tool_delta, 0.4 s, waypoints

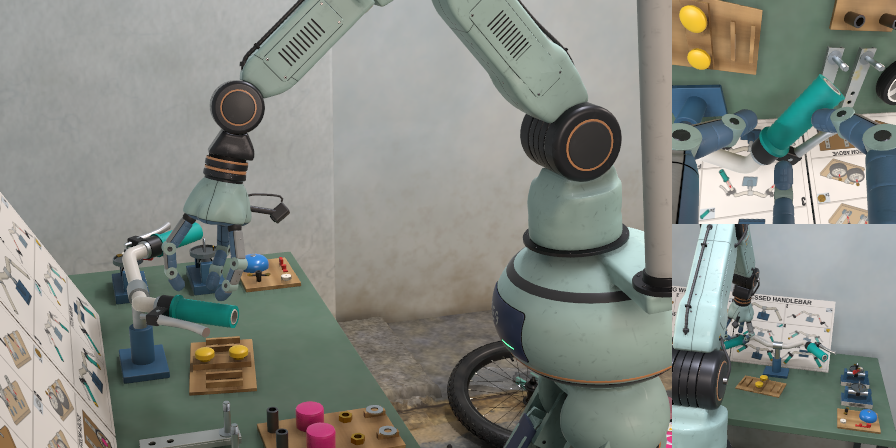R -190 548 1335, -20 96 -21, -19 -25 -95, 54, tips 0 -34 147, 30 17 147, -31 18 147. Base. Camera 733, 0 33 94, 100 1 0

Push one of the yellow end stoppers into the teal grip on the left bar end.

R513424514515491443490t500503500i497498499m505498500 B500500500
